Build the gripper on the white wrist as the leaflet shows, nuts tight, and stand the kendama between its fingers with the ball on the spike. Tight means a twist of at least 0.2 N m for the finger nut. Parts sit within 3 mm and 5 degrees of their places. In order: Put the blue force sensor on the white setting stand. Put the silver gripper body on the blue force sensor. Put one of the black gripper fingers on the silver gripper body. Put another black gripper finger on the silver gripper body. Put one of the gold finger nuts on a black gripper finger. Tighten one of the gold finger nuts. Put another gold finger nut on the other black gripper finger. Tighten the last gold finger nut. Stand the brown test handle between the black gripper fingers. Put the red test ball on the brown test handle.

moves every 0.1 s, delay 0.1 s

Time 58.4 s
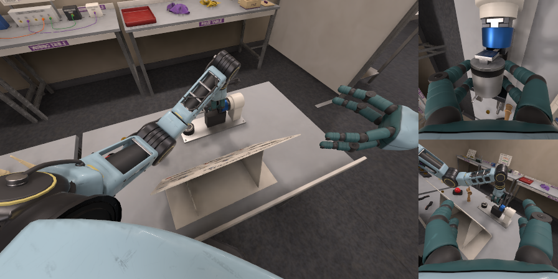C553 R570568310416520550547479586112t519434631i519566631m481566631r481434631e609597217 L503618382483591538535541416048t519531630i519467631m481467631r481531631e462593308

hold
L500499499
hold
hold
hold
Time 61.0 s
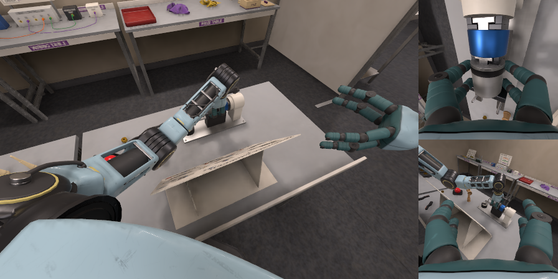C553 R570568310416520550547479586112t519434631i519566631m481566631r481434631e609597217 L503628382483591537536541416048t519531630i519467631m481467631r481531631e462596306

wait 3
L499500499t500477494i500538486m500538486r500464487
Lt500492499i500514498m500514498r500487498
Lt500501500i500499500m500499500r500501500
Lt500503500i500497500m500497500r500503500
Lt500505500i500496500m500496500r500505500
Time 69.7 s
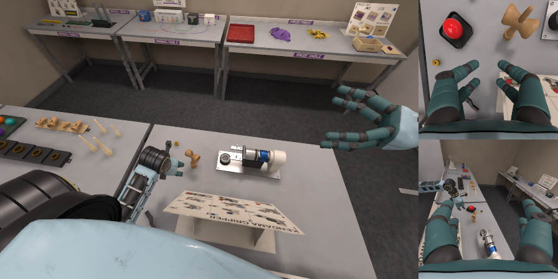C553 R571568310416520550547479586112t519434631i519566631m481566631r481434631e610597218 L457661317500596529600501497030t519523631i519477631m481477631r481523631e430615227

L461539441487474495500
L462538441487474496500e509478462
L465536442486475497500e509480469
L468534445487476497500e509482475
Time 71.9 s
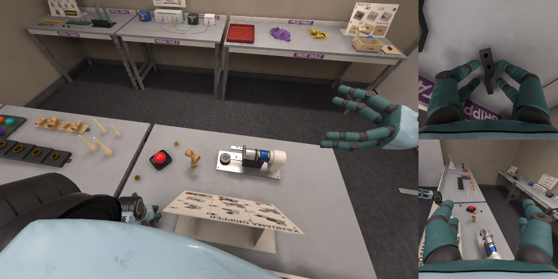C553 R571568310416520550547479586112t519434631i519566631m481566631r481434631e610597218 L435696280500600500586500551030t519523631i519477631m481477631r481523631e437607212

Lt500495500i500506500m500505500r500495500
hold
Lt500494500m500505500r500495500
Lt500494500i500506500m500505500r500495500
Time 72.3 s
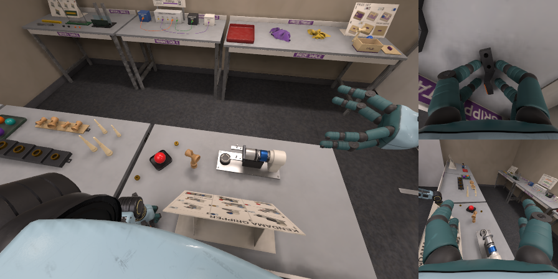C553 R571568310416520550547479586112t519434631i519566631m481566631r481434631e610597218 L435696280500600500586500551021t519518631i519482631m481481631r481519631e437607212

Lt500494500i500506500m500505500r500495500
Lt500494500i500506500m500505500r500495500
Lt500500499i500501499m500505500r500495500
Lm500499500r500495500
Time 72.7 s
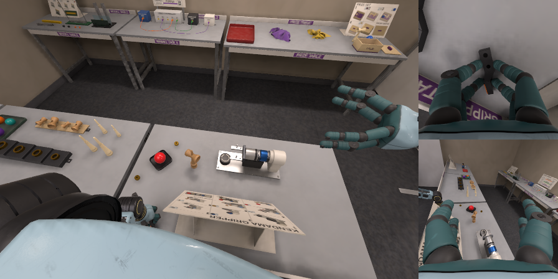C553 R571568310416520550547479586112t519434631i519566631m481566631r481434631e610597218 L435696280500600500586500551016t519515632i519483632m481485631r481513631e437606212

Lt500500499m500499500r500495500
Lt500494499i500507498m500506498r500496498
Lt500488496i500517494m500517493r500488494
Lt500483493i500525489m500525488r500481489
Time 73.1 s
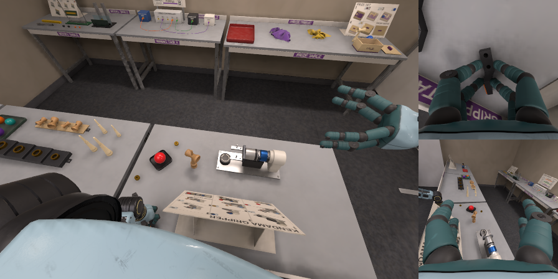C553 R571568310416520550547479586112t519434631i519566631m481566631r481434631e610597218 L435696280500600500586500551014t519515631i519485631m481486631r481510631e437607212

Lt500483492i500525488m500525487r500479488
Lr500480489
hold
hold
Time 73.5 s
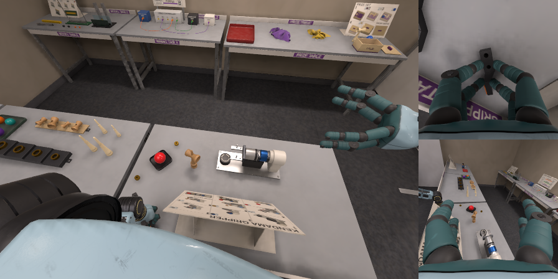C553 R571568310416520550547479586112t519434631i519566631m481566631r481434631e610597218 L435696280500600500586500551013t519514631i519486631m481487631r481509630e437607212

L499494500
L499487500
L499473499e496491491
L499464499e496489489
L499469499e496491491
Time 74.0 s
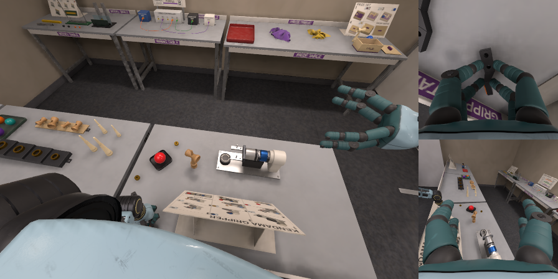C553 R571568310416520550547479586112t519434631i519566631m481566631r481434631e610597218 L435691280500600500586500551013t519514631i519486631m481487631r481509630e436604209

Le498495495
hold
hold
hold
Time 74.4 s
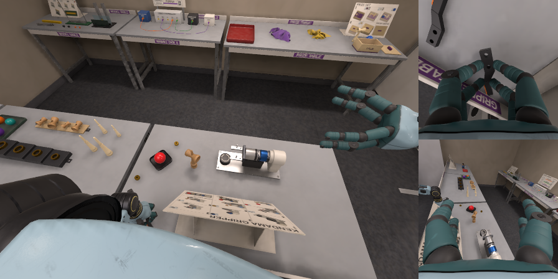C553 R571568310416520550547479586112t519434631i519566631m481566631r481434631e610597218 L435685280500600500586500551013t519514631i519486631m481487631r481509630e436603208

hold
hold
L503490514501506500500
L507479529502513500500
L512468545503521499500
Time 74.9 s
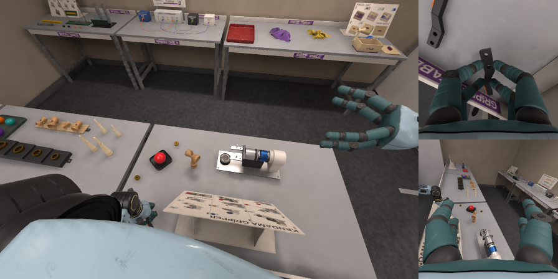C553 R571568310416520550547479586112t519434631i519566631m481566631r481434631e610597218 L436683283500600501588499547012t519514631i519486631m481487631r481509630e435605210

L515463555503526499500e474522539
L521460561504531499500e472525551
L526458565504535499500e473525562
L531458565504539499500e478524570
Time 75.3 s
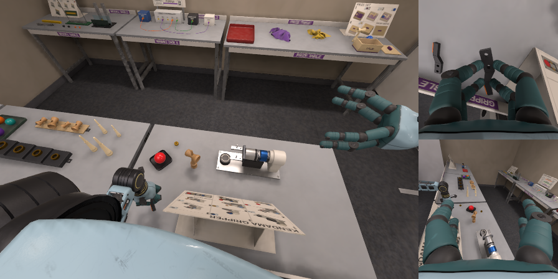C553 R571568310416520551547479586112t519434631i519566631m481566631r481434631e610597218 L442671302502600504599498517012t519514631i519486631m481487631r481509630e427612224

L536458565504541500500e483520577
L542461563504543501500e490516582
L548464560504545501500e497510584
L554469557504548502500
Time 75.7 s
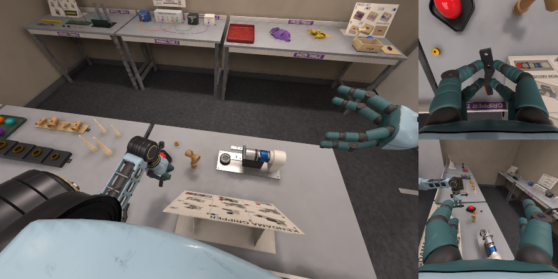C553 R571568310416520551547479586112t519434631i519566631m481566631r481434631e610597218 L455658322503600507595499470012t519514631i519486631m481487631r481509630e422618250

L560473553504550502500
L566478548503551502500
L572484543503552502500
L577491535502552503500
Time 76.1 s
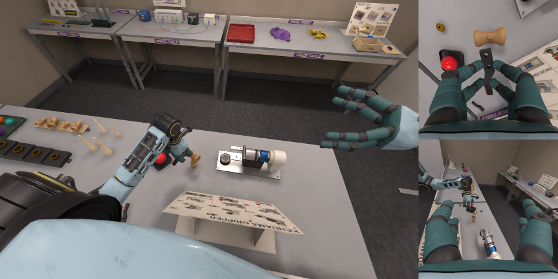C553 R571568310416520551547479586112t519434631i519566631m481566631r481434631e610597217 L475651338504600508565503424012t519514631i519486631m481487631r481509630e428617275

L581497528501552503500
L583504520500551503500
L584510513499549503500
L582516505499546502500
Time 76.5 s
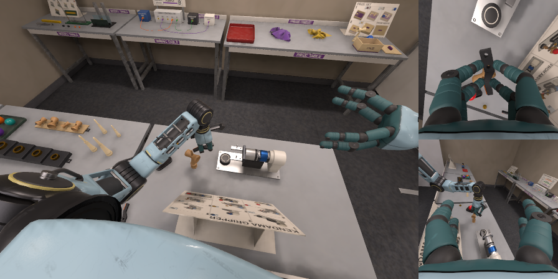C553 R571568310416520551547479586112t519434631i519566631m481566631r481434631e610597217 L501652346503600505514504401012t519514631i519486631m481487631r481509630e444611292

L577520498499541502500
L569521493499536501500
L559520491499529501500t499484493m500525486r500481490
L540514492499520500500
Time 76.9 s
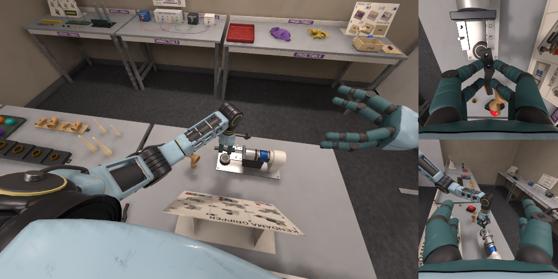C553 R571568310416520551547479586112t519434631i519566631m481566631r481434631e609597217 L523658346500600501473502404012t519514631i519486631m481487631r481509630e462604298

L522508494
hold
hold
hold
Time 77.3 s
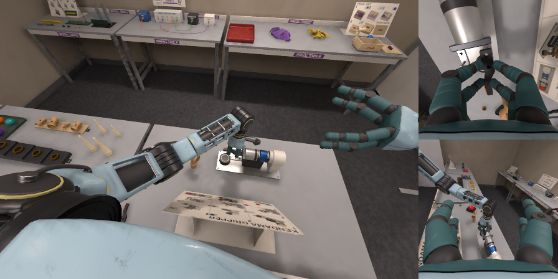C553 R570568310416520550547479586112t519434631i519566631m481566631r481434631e609597217 L529660345500600501464501407013t518514631i519486631m481487631r481509630e467602298

hold
hold
hold
L500500499
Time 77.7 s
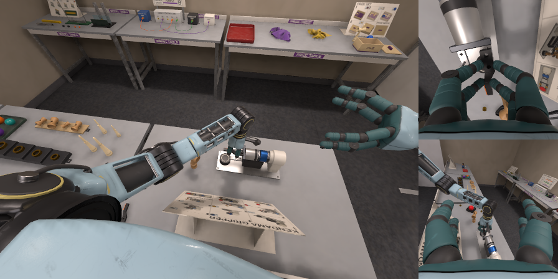C553 R571568310416520550547479586112t519434631i519566631m481566631r481434631e609597217 L529660345501600501464501407013t518514631i519486631m481487631r481509630e467602298

hold
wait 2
L497503499
L496507499499500499500
L496507499
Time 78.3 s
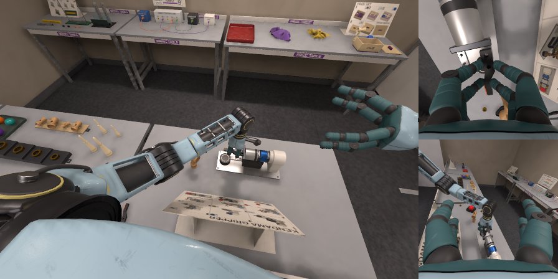C553 R571568310416520550547479586112t519434631i519566631m481566631r481434631e609597217 L529662345501600501464501407013t518514631i519486631m481487631r481509630e467602298

hold
L498501499500500500500
hold
hold
hold
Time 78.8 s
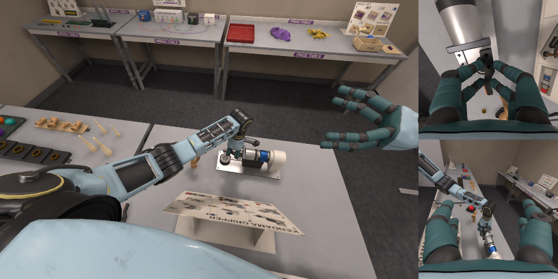C553 R571568310416520550547479586112t519434631i519566631m481566631r481434631e609597217 L529663345501600500464501407013t518514631i519486631m481487631r481509630e467602298

hold
hold
L497499500
hold
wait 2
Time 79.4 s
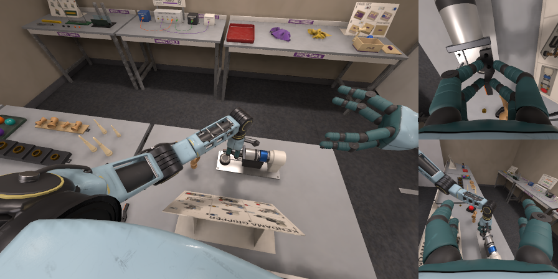C553 R571568310416520550547479586112t519434631i519566631m481566631r481434631e609597217 L528663345501600500464501407013t518514631i519486631m481487631r481509630e467602298

hold
L499500499
L500501498
L500503498
L499505499
L498507499
L498509499
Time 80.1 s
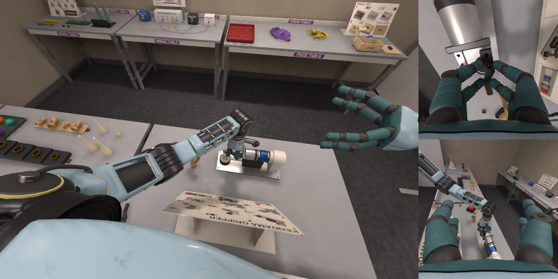C553 R571568310416520550547479586112t519434631i519566631m481566631r481434631e609597217 L529664345501600500464501407013t518514631i519486631m481487631r481509630e467602298

L499511499
L499513499
L499512499500499500500
L498510499500498500500
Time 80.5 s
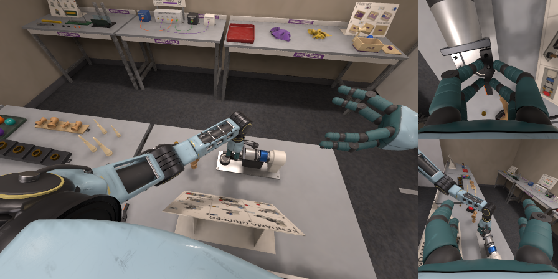C553 R571568310416520550547479586112t519434631i519566631m481566631r481434631e609597217 L529668345501600500464500407013t518514631i519486631m481487631r481509630e468602297

L498506499
hold
hold
hold
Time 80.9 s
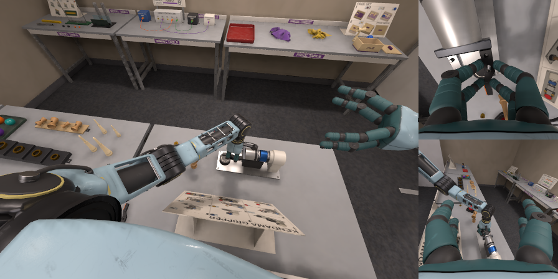C553 R571568310416520550547479586112t519434631i519566631m481566631r481434631e609597217 L528670345501600500465500406013t518514631i519486631m481487631r481509630e469602297

hold
Lt500492497i500512495m500513494r500490496
Lt500499500i500499500m500499500r500499500
Lt500502500i500498500m500498500r500502500
Lt500504500i500496500m500497500r500504500
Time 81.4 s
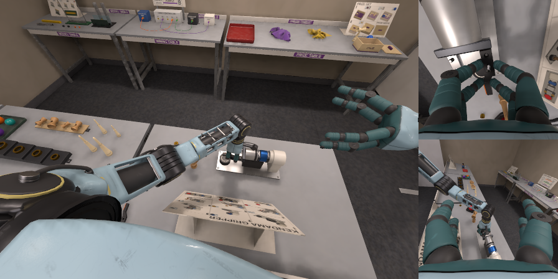C553 R571568310416520550547479586112t519434631i519566631m481566631r481434631e609597217 L528670345501600500465500406016t519516631i519484631m481484631r481511631e468603297

L499500499t500507500i500494500m500494500r500510500
Lt500506500m500494500r500510500
Lt500503500
Lm500498500
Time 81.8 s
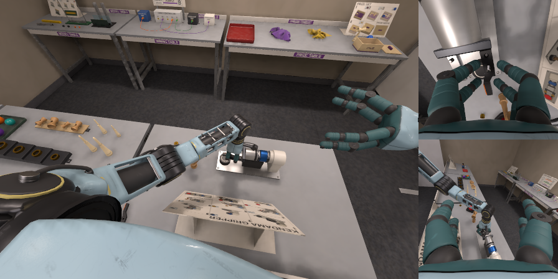C553 R571568310416520550547479586112t519434631i519566631m481566631r481434631e609597217 L529670345501600500465500406028t519522631i519478631m481479631r481520630e469602297

Lr500502501
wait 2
L498490499
L498480499
L498469499
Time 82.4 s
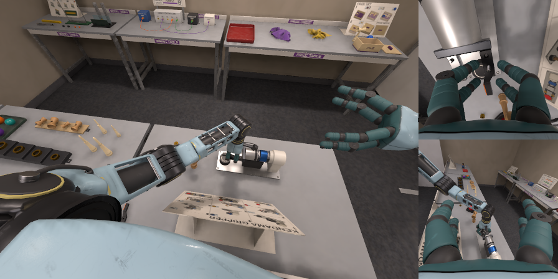C553 R571568310416520550547479586112t519434631i519566631m481566631r481434631e609597217 L529669345501600500465501406029t519522631i519478631m481478631r481522631e468603297

L496464500t500501500i500499500m500498500r500501500
L483464501501504500500
L467468502503509499500
L449473501504515499500
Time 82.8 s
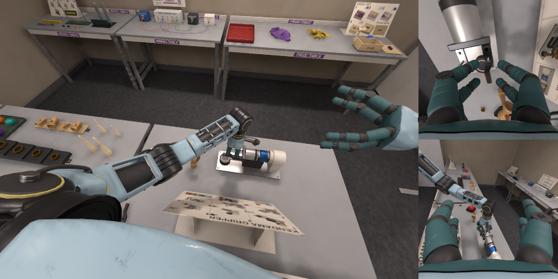C553 R571568310416520550547479586112t519434631i519566631m481566631r481434631e609597217 L526658345502600501464501407030t519523631i519477631m481477631r481523631e462604298

L436476498505519499500e436510500
L426481492504521500500
L420486486504523501500
L417493479503523502500
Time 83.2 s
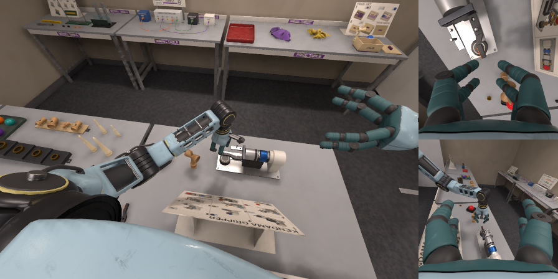C553 R571568310416520550547479586112t519434631i519566631m481566631r481434631e609597217 L507651344504600506446508416031t519523631i519477631m481476631r481523631e439608296

L417498474502523503500
L418504470501522503500
L420509467501521503500
L422514464500520503500
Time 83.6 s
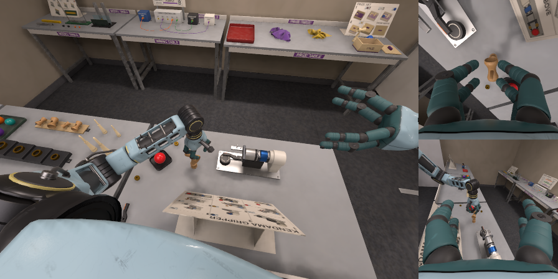C553 R571568310416520550547479586112t519434631i519566631m481566631r481434631e610597217 L481650337504600509427509432031t519523631i519477631m481476631r481523631e413604287

L424517461500519503500
L426520459499518503500
L428523457499518503500
L430525456498517503500
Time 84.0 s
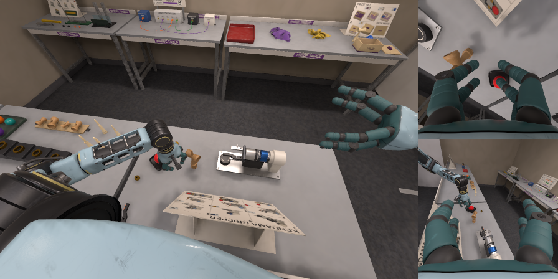C553 R571568310416520550547479586112t519434631i519566631m481566631r481434631e610597218 L457656325503600509415508448031t519523631i519477631m481476631r481523631e390586277

L433527455498517503500
L437528454497516503500e498399543
L440530452496516502500e513421544
L441531451495515501500
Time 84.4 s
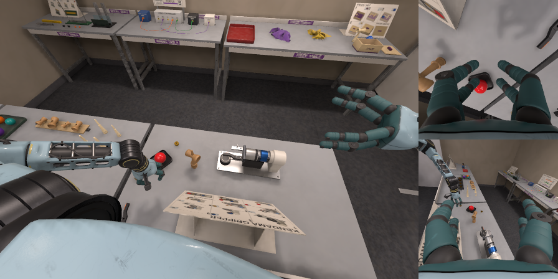C553 R571568310416520550547479586112t519434631i519566631m481566631r481434631e610597218 L436666311501600508407504465031t519523631i519477631m481476631r481523631e386556286

L439533450495514501500
L440533450496513501500
L444533451496512501500
L452531455497511501500
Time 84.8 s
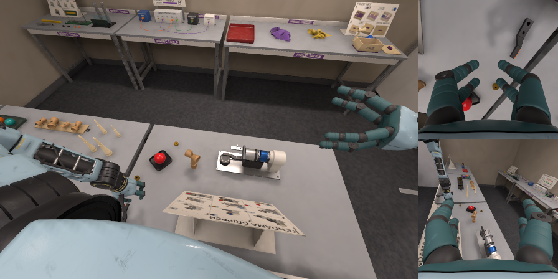C553 R571568310416520550547479586112t519434631i519566631m481566631r481434631e610597217 L417677296501600503402502479031t519523631i519477631m481476631r481523631e386552287

L460527461497509501500
L473518473498506501500
hold
L495503494
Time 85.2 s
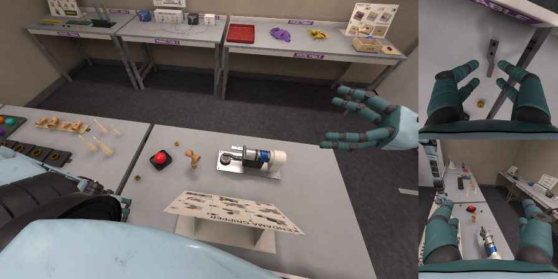C553 R571568310416520550547479586112t519434631i519566631m481566631r481434631e610597218 L405685285501600500401501489031t519523631i519477631m481476631r481523631e385556284

hold
hold
hold
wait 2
L502499500
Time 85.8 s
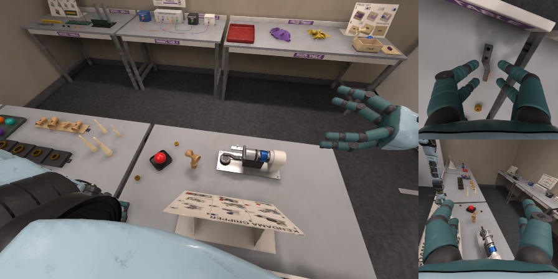C553 R571568310416520550547479586112t519434631i519566631m481566631r481434631e610597218 L404685284501600500401501489031t519523631i519477631m481476631r481523631e384556283

hold
hold
L501500499
hold
hold
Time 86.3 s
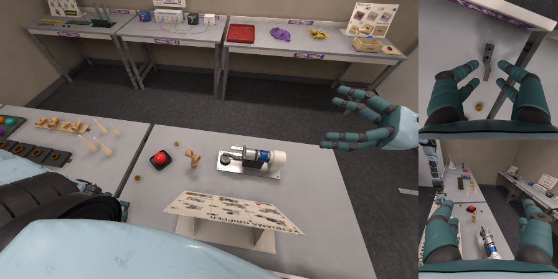C553 R571568310416520550547479586112t519434631i519566631m481566631r481434631e610597218 L405685284501600500401501489031t519523631i519477631m481476631r481523631e384557283

hold
L500512498
L500524499501500501500
L500532498
L500531498
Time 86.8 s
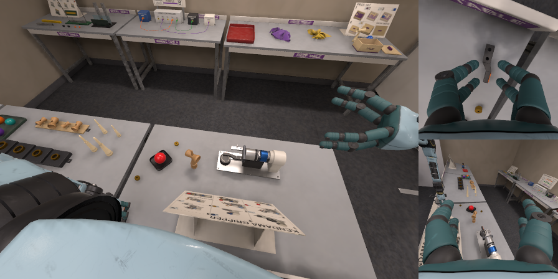C553 R571568310416520550547479586112t519434631i519566631m481566631r481434631e610597218 L404690284500600500401500489031t519523631i519477631m481476631r481523631e383563278

L501521498
L501511499
hold
hold
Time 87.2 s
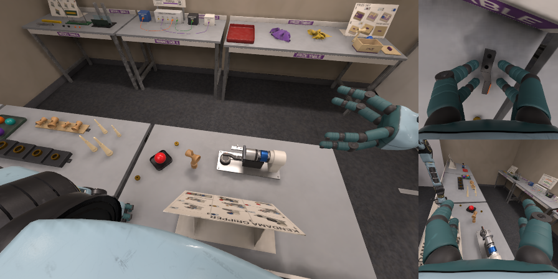C553 R571568310416520550547479586112t519434631i519566631m481566631r481434631e610597218 L405697284500600500401500489031t519523631i519477631m481476631r481523631e383569273

L500500499
Lt500495500i500506500m500505500r500494500
hold
Lt500495500m500505500r500494500
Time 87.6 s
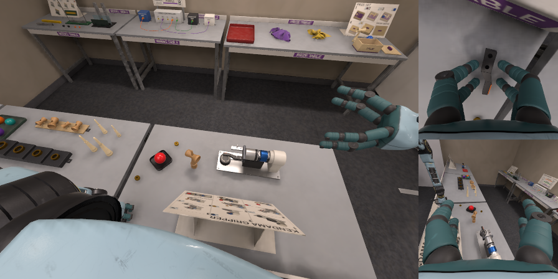C553 R571568310416520550547479586112t519434631i519566631m481566631r481434631e610597218 L405697284500600500401500489026t519521631i519479631m481478631r481521631e382569273

Lt500495500i500506500m500505500r500494500
Lt500495500i500506500m500505500r500494500
Lt500495500i500506500m500505500r500494500
Lt500500499i500500499m500505500r500494500
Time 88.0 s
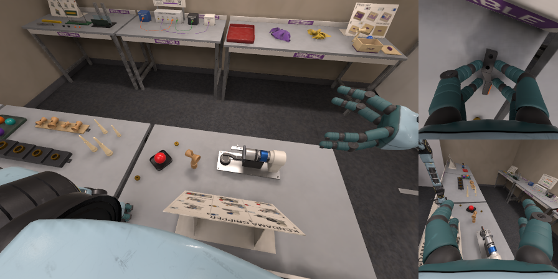C553 R571568310416520550547479586112t519434631i519566631m481566631r481434631e610597218 L405697284500600500401500489016t518516632i519484632m481484631r481514632e382569273

Lt500501499i500500499m500505500r500499499
Lt500498499i500503499m500501500r500498499
Lt500492498i500513496m500508497r500489496
Lt500486495i500521491m500517492r500480491
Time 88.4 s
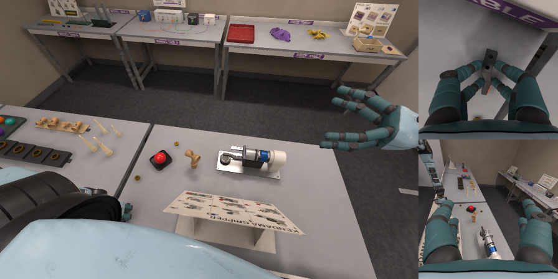C553 R571568310416520550547479586112t519434631i519566631m481566631r481434631e610597218 L405697284500600501401500489016t518516631i519483631m481487631r481513632e382569273

Lt500483493i500527487m500523488r500474486
Lm500523488
Li500527487r500476487
hold
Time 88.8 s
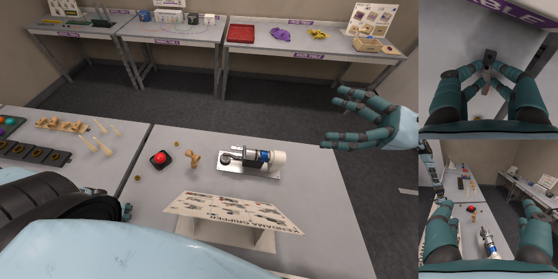C553 R571568310416520550547479586112t519434631i519566631m481566631r481434631e610597218 L405697284500600500401500489013t518513630i519484631m481488631r481511631e382569273

hold
L500494499
L500486499
L500473500
L500464500
L500469499
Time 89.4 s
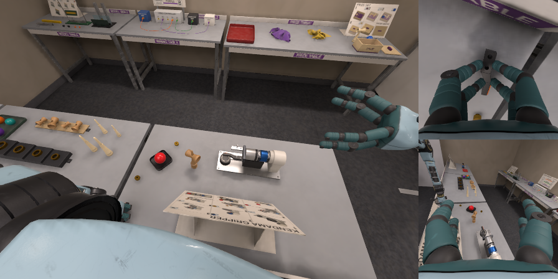C553 R571568310416520550547479586112t519434631i519566631m481566631r481434631e610597218 L405692284500600501401500489013t518513630i519484631m481488631r481511631e383562279

L501481498
hold
hold
hold
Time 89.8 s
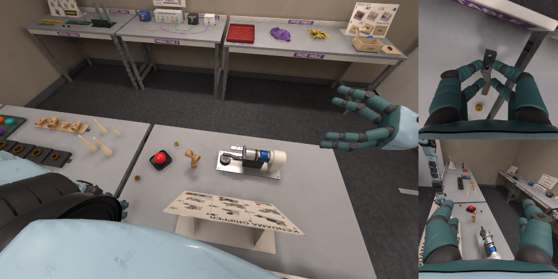C553 R571568310416520550547479586112t519434631i519566631m481566631r481434631e610597217 L405686284500600501401500489013t518513630i519484631m481488631r481511631e384557283

hold
L505487508501494498500
L511475517503487497500
L517461527504480494500
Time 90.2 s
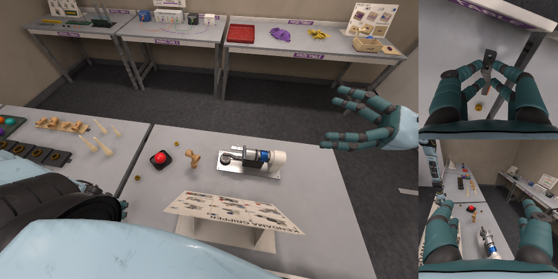C553 R571568310416520550547479586112t519434631i519566631m481566631r481434631e610597218 L405684285501600501401501486013t518513630i519484631m481488631r481511631e386554286

L521454532503476492500
L523447535501472488500
L526443536499470485500
L526442536496470483500
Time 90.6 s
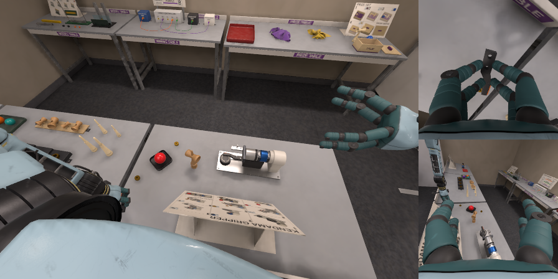C553 R571568310416520550547479586112t519434631i519566631m481566631r481434631e610597217 L412669295509599505408510461013t518513630i519484631m481488631r481511631e390538290

L526444533494472481500
L525449530492475481500
L522455525491479482500
L516469517493486487500
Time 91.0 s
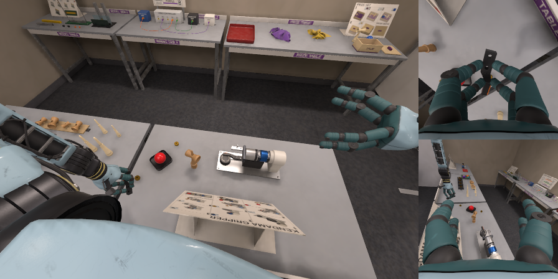C553 R571568310416520551547479586112t519434631i519566631m481566631r481434631e610597218 L420652306526596504428522435013t518513630i519484631m481488631r481511631e400522294

L509483509
Lt501486494m500523488
hold
hold
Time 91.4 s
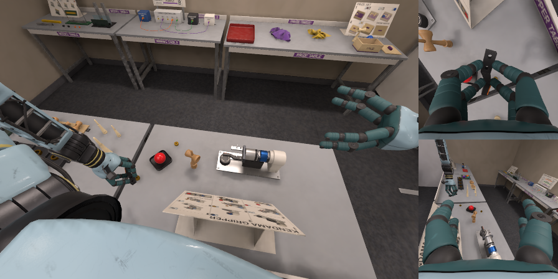C553 R571568310416520550547479586112t519434631i519566631m481566631r481434631e610597217 L423646309534594502436524427013t519513630i519484631m481488631r481511631e404519295

L500499499
R500502499 L500501499
R500507499e500507501 L500506499e501507500
R500514498e500515501 L500514499e501515500
